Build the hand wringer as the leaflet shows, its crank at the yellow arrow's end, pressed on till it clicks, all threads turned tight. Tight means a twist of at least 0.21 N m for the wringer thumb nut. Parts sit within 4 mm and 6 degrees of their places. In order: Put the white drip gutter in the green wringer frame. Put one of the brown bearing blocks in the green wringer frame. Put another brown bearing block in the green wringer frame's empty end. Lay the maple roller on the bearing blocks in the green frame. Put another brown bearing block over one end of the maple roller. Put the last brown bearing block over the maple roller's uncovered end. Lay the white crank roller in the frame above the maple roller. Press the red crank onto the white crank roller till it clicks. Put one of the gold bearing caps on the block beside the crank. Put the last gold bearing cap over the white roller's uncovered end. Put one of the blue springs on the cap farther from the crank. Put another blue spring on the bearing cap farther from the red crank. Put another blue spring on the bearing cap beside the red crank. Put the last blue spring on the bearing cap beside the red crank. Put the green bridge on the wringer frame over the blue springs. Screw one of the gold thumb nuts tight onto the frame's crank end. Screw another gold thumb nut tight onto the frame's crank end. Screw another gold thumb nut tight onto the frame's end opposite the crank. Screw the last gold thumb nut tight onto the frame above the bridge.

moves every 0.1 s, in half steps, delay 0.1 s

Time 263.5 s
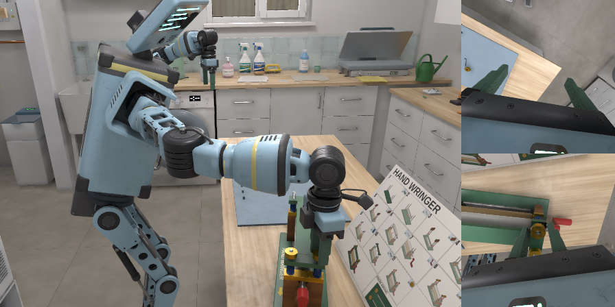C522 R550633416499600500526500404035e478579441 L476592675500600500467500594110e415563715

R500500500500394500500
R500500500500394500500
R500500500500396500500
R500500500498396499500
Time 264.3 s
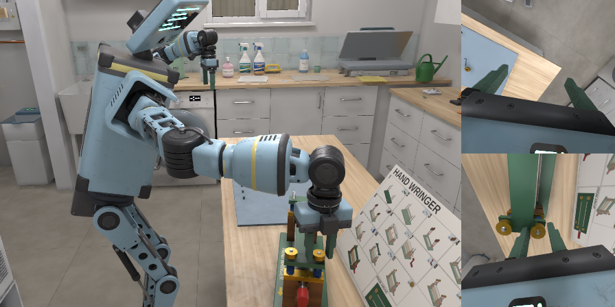C522 R550633416499600499597501526035e477579441 L476592675500600500467500594110e415563715

R500500500499398502500
R500500500499416502500
R500500500500440500483
R501500498500490500500
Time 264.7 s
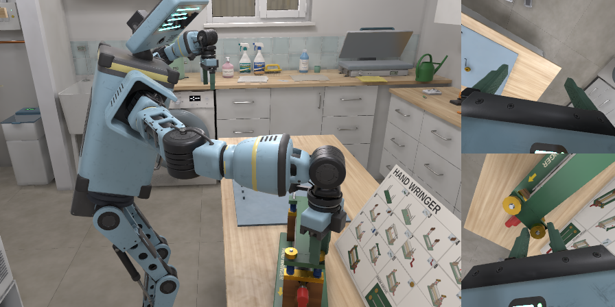C522 R550633416499600499555501583035e478579441 L476592675500600500467500594110e415564715

R500500500500536500500
R500500500500574500500
R500500500500596500500
R500500500500604500500
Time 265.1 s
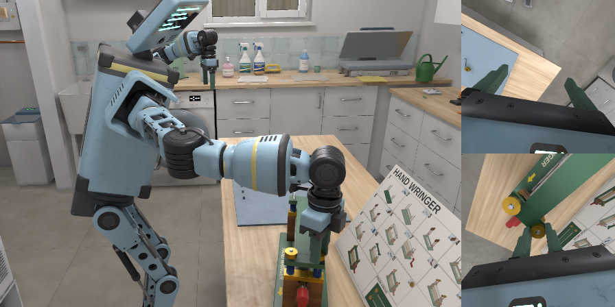C522 R550633416499600499569501572027e478579441 L476592675500600500467500594110e415563715

R500500500500604500500e501492498
R500500500500604500500
R502500501500604500500
R502500501500604500500
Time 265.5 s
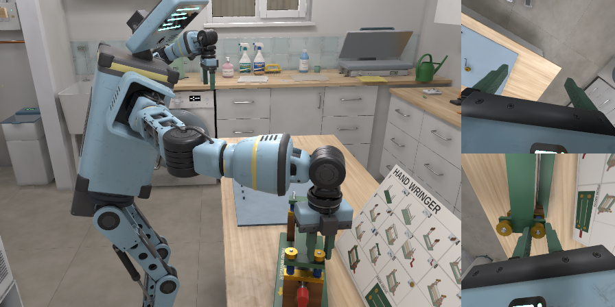C522 R550633416499600499600501503027e478578441 L476592675500600500467500594110e415563715

R502500501500604500500
R502500501500604500500
R502500501500606500500
R502500501500606500500
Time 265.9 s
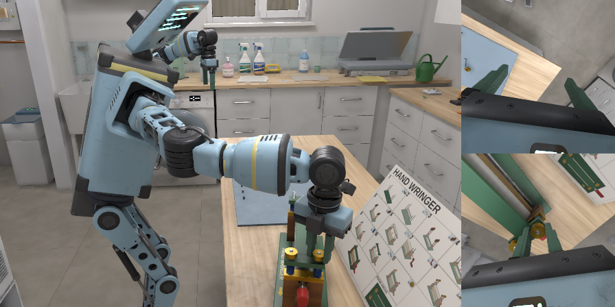C522 R550633416499600499573500432027e478578441 L476592675500600500467500594110e415563715

R502500501500604500500
R502500501501604498500
R502500501501604498500
R502500501500606500500
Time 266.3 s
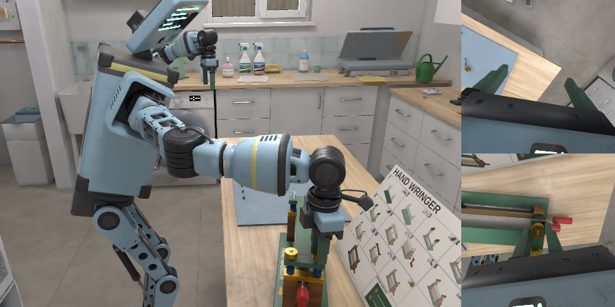C522 R550633416499600499504500400027e478578441 L476592675500600500467500594110e415563715

R502500501500606500500
R502500499500604500500
R502500499500604500500
R502500499500606500500
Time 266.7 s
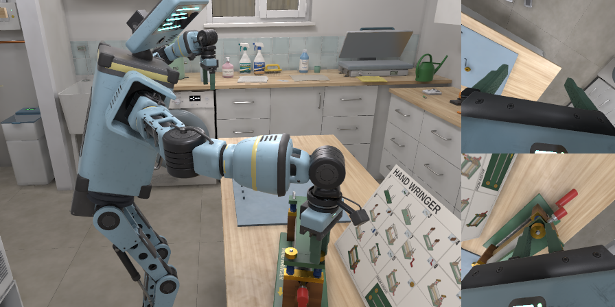C522 R550633416499600500432499426027e478579441 L476592675500600500467500594110e415563715

R502500499500604500500
R502500499498604499500
R502500499498604499500
R501500498500606500500
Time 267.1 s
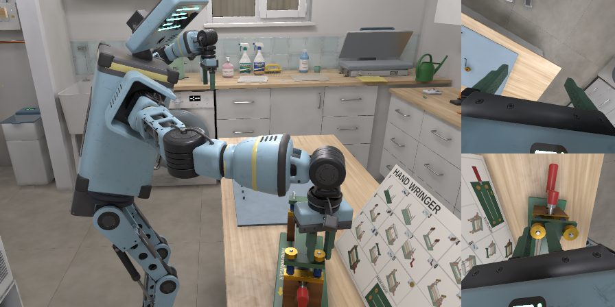C522 R550633416499600499400499495027e478579441 L476592675500600500467500594110e415563715

R501500498501606498500
R501500498500604500500
R501500498500604500500
R500500500500604500500
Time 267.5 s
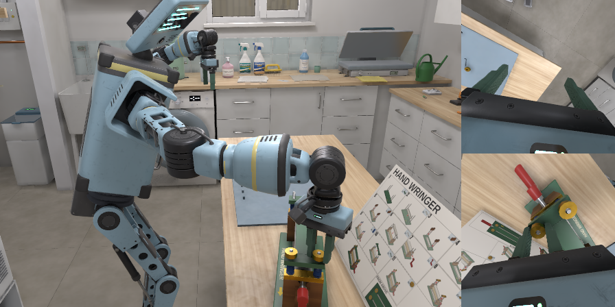C522 R550633416499600500426499567027e478579441 L476592675500600500467500594110e415563715

R500500500500602500500
R500500500500586500500
R500500500500562500500
R500500500500534500500
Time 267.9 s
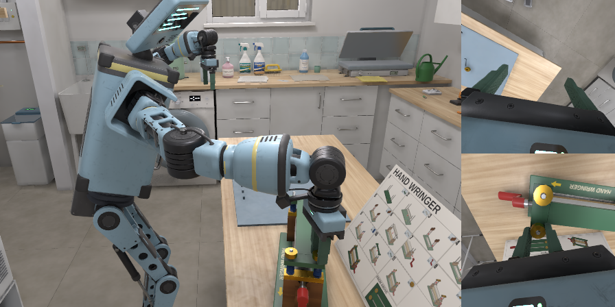C522 R550633416499600500489500599027e478579441 L476592675500600500467500594110e415563715

R500500500500512500500
hold
hold
R500500500500476500510
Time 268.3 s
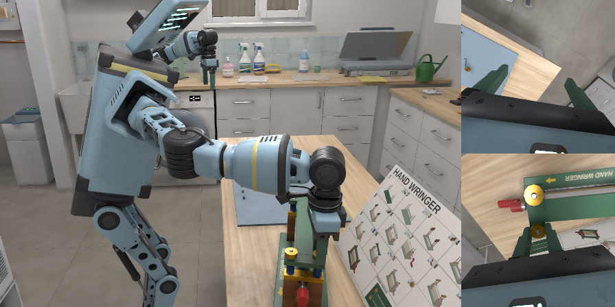C522 R550633416499600500504501600027e478579441 L476592675500600500467500594110e415563715

R500500500500450500508
R500500500500424500500
R500500500500406500500
R500500500500396500500
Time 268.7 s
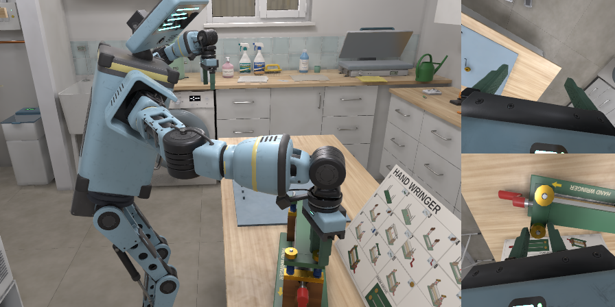C522 R550633416499600500471500596035e478579441 L476592675500600500467500594110e415563715

R500500500500396500500
R500500500498396499500
R500500500498396499500
R500500500500396500500
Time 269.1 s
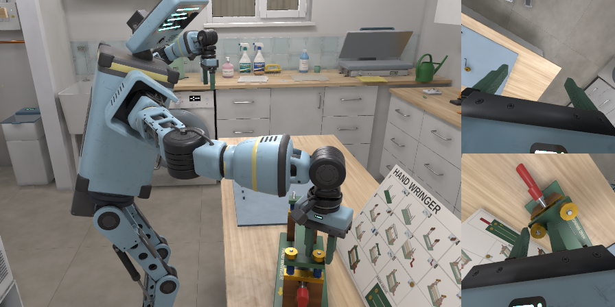C522 R550633416499600499408500539035e477579441 L476592675500600500467500594110e415563715

R500500500500396500500
R500500500500396500500
R500500500500396500500
R500500500500396500500
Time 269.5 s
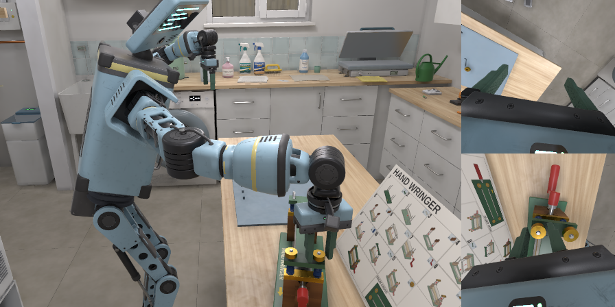C522 R550633416499600499404499473035e477579441 L476592675500600500467500594110e415563715

R500500500500396500500
R500500500500394500500
R500500500500394500500
R501500498498396499500
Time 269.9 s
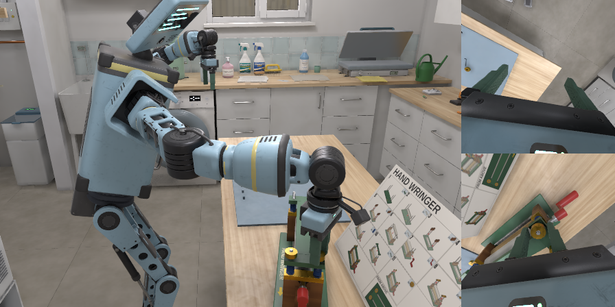C522 R550633416499600500451499413035e478579441 L476592675500600500467500594110e415563715

R500500500498396499500
R500500500500396500500
R500500500500396500500
R502500501500396500500
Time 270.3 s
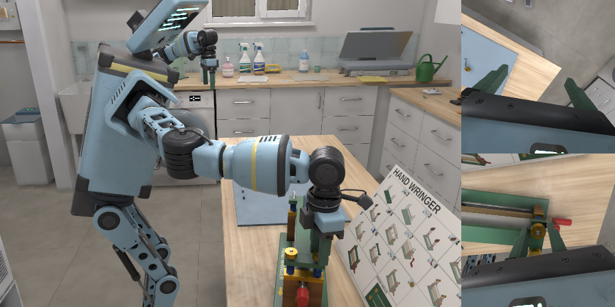C522 R550633416499600499526499404035e477579441 L476592675500600500467500594110e415563715

R500500500500396500500
R500500500500396500500
R500500500500396500500
R500500500499396502500
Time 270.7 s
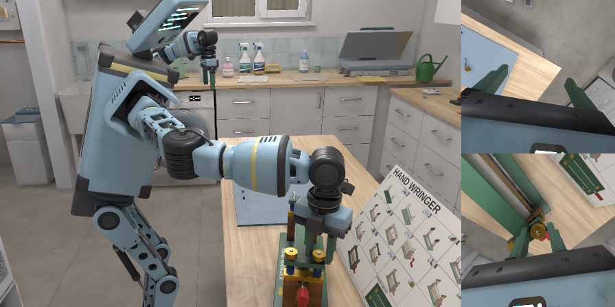C522 R550633416499600500587500450035e477579441 L476592675500600500467500594110e415563715

R500500500499394502500
R500500500500396500500
R500500500500396500500
R500500500500396500500
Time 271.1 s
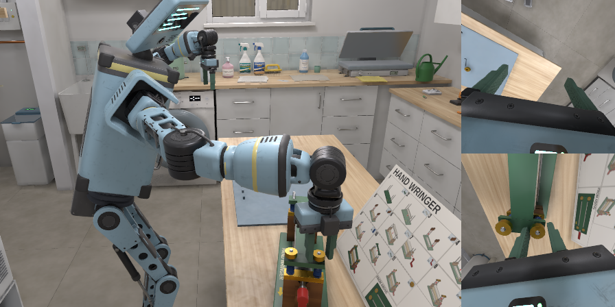C522 R550633416499600500597501526035e478580441 L476592675500600500467500594110e415563715

R500500500500398500500
R500500500500414500500
R500500500500440500465
R500500500500490500500
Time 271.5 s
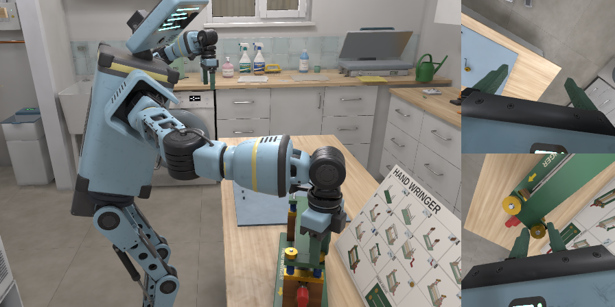C522 R550633416499600500556501583035e478580441 L476592675500600500467500594110e415563715

R500500500500540500500
R500500500500576500500
R500500500500598500500
R500500500500608500500
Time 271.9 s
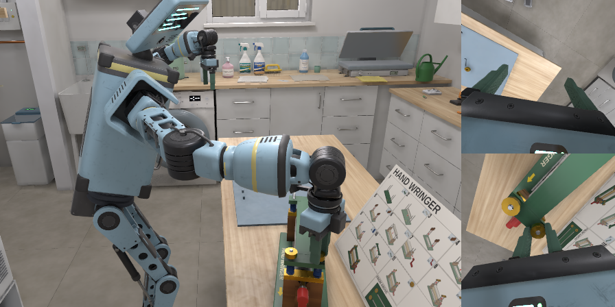C522 R550633416499600500571501571026e478580441 L476592675500600500467500594110e415563715

R500500500500610500500
R500500500500608500500
R502500501500608500500
R502500501500610500500e498492499
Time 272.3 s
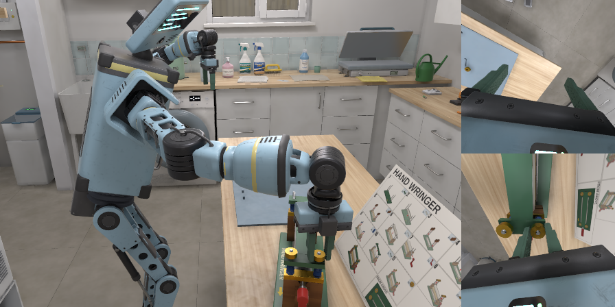C522 R550633416499600500600501498026e478580441 L476592675500600500467500594110e415563715

R502500501500610500500
R502500501501612498500
R502500501501610498500
R502500501500608500500
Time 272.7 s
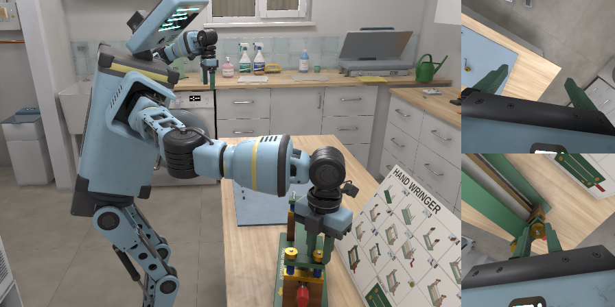C522 R550633416499600500567500426026e478579441 L476592675500600500467500594110e415564715

R502500501500610500500
R502500501500610500500
R502500501500608500500
R502500501500608500500
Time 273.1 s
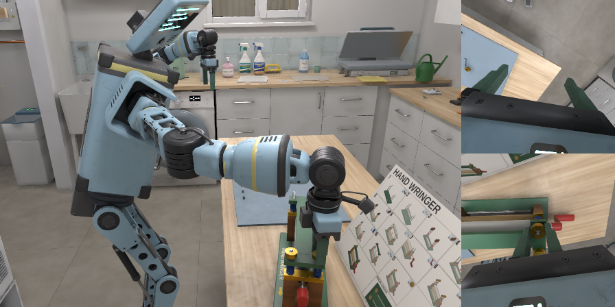C522 R550633416499600500492499400026e478579441 L476592675500600500467500594110e415564715

R502500499500608500500
R502500499500610500500
R502500499498610499500
R502500499498608499500
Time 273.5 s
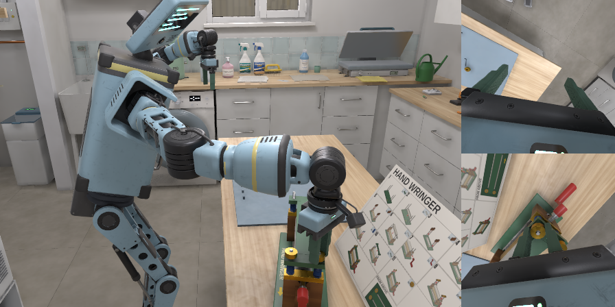C522 R550633416499600500422499437026e478579441 L476592675500600500467500594110e415564715

R502500499500608500500
R502500499500600500500
R502500499498586499500
R501500498498568499500
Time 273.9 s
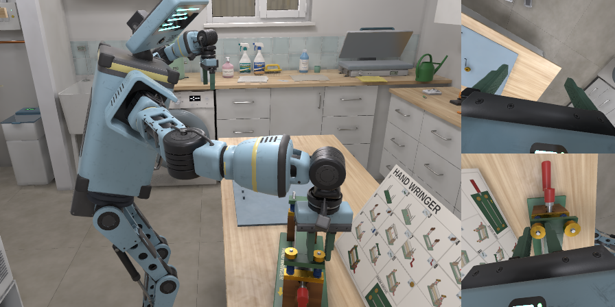C522 R550633416499600500401499511026e478580441 L476592675500600500467500594110e415564715

R501500498501556498500
R502500499501550498500
R502500499500550500500
R501500498500550500500
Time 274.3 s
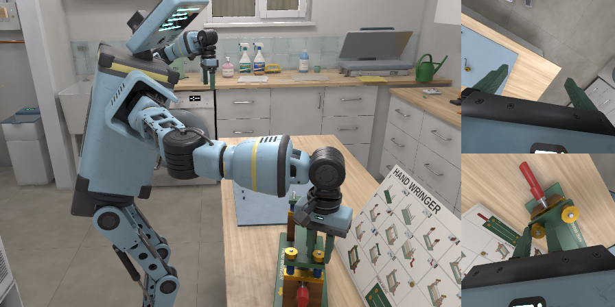C522 R550633416499600500415499553026e478579441 L476592675500600500467500594110e415564715

R501500498500550500500
R501500498500550500500
R500500500500548500500
R500500500500536500500
